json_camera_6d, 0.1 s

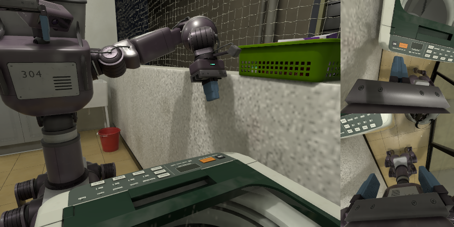R -338 -177 440, 0 96 26, -90 12 -42, 94. L 123 -51 578, 16 98 -11, -89 10 -45, 0. Camera 1163, 0 -96 -26
{"right": {"position": [-0.338, -0.177, 0.440], "rotation": [0.433, 0.237, -0.870, -0.902, 0.118, -0.416], "gripper": 0.094}, "left": {"position": [0.123, -0.051, 0.578], "rotation": [0.428, -0.172, -0.887, -0.889, 0.097, -0.448], "gripper": 0.000}}

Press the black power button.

{"right": {"position": [-0.338, -0.177, 0.440], "rotation": [0.433, 0.237, -0.870, -0.902, 0.117, -0.416], "gripper": 0.094}, "left": {"position": [0.136, -0.018, 0.575], "rotation": [0.439, -0.195, -0.877, -0.882, 0.096, -0.462], "gripper": 0.000}}
